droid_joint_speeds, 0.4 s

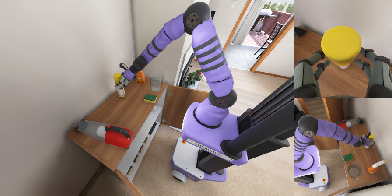R joints 6 32 1 106 87 23 -21, 694 46 943, 63 34 -70, 47 -88 -1, 74, tips 18 -45 147, 18 46 146, -18 44 146, -18 -44 146. Torso joints 496. Camera 228 490 1392, 33 -63 -71, -88 -47 0

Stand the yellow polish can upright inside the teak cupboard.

[0.08, 0.10, 0.06, 0.12, 0.74, 0.10, -0.80, 0.42, 0.000, 0.000, 0.000, 0.000, -0.004, 0.000, 0.000, 0.000, 0.000, 0.000, 0.000, 0.000, 0.000]
